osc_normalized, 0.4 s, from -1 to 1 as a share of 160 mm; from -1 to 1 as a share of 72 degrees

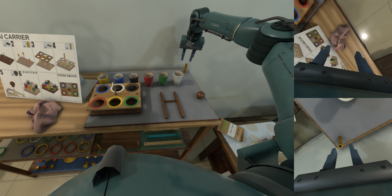R 646 -397 912, 19 -9 -98, 48 88 1, 36. L 444 367 1036, 12 -6 -99, -48 87 -11, 70. Base. Head -14 46. Camera 108 -20 1212, 67 -17 -72, -25 -97 0

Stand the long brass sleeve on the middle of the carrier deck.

[0.029, -0.082, -0.076, -0.003, -0.001, 0.032, 0.35, 0.000, 0.000, 0.000, 0.000, 0.000, 0.000, -0.28, 0.000, 0.000, 0.000, 0.000, 0.000]
